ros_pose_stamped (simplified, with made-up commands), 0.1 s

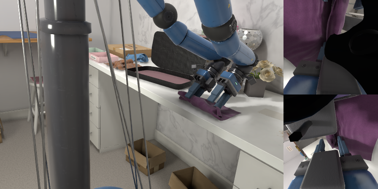R 430 -76 793, -69 -1 -73, 73 1 -69, 45. L 411 40 777, -70 -1 -71, -71 -1 70, 25. Base. Camera -302 -709 1126, 50 80 -32, 86 -51 6
right_pose: {position: {x: 0.4298, y: -0.0763, z: 0.7927}, orientation: {x: -0.653, y: -0.661, z: 0.264, w: 0.261}}
right_gripper: {position: 0.0448}
left_pose: {position: {x: 0.4114, y: 0.0398, z: 0.7772}, orientation: {x: 0.659, y: -0.649, z: -0.269, w: 0.270}}
left_gripper: {position: 0.0254}
base: {forward: 0.0000, left: 0.0000, turn_left: 0.000}

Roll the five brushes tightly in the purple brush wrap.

right_pose: {position: {x: 0.4432, y: -0.0763, z: 0.7980}, orientation: {x: -0.664, y: -0.671, z: 0.235, w: 0.232}}
right_gripper: {position: 0.0476}
left_pose: {position: {x: 0.4113, y: 0.0398, z: 0.7774}, orientation: {x: 0.659, y: -0.649, z: -0.269, w: 0.270}}
left_gripper: {position: 0.0232}
base: {forward: 0.0000, left: -0.0002, turn_left: 0.000}
